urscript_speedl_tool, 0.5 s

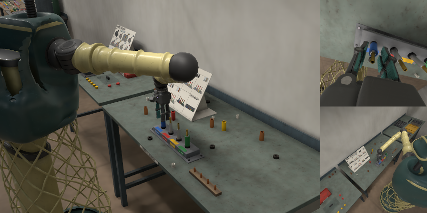R -29 849 1671, 0 100 0, 49 0 -87, 38. Base. Camera 957, -2 43 90, 100 5 0

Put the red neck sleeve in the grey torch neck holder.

speedl(in_tool([0.048, -0.039, -0.142, -0.01, 0.01, 0.00]), a=5)
rq_move(160)
set_base([0.000, 0.000, 0.002])
